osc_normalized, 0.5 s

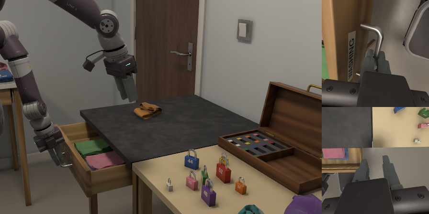R 484 -301 1050, 28 0 -96, 17 -98 5, 30. L 325 0 734, 31 0 -95, -95 -2 -31, 10. Base. Camera 75 -1278 1363, 45 84 -31, 89 -46 2

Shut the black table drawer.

[0.000, 0.002, 0.001, 0.000, 0.000, 0.000, 0.36, 0.419, 0.001, -0.005, 0.005, -0.366, -0.003, 1.00, 0.000, 0.000, 0.000]
